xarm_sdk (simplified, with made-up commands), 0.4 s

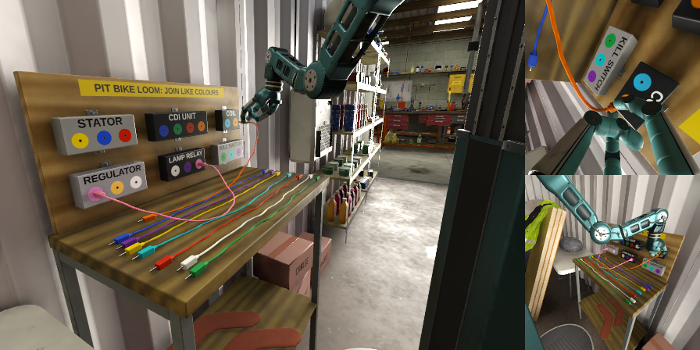R 511 -389 201, 72 -18 -67, 65 -17 74, 21, tips 0 30 105, 9 5 150, -13 8 153. Base. Camera 203 560 267, 25 -93 -27, -97 -25 -2
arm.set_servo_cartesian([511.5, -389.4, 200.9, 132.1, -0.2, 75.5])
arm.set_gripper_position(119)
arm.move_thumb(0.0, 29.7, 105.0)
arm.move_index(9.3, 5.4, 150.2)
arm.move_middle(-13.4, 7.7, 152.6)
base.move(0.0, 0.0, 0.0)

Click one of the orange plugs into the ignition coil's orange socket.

arm.set_servo_cartesian([518.1, -389.8, 199.0, 132.1, -0.2, 73.0])
arm.set_gripper_position(32)
arm.move_thumb(0.0, 29.5, 104.6)
arm.move_index(-3.6, -2.3, 141.9)
arm.move_middle(4.4, -2.6, 142.0)
base.move(-0.1, 0.0, 0.0)
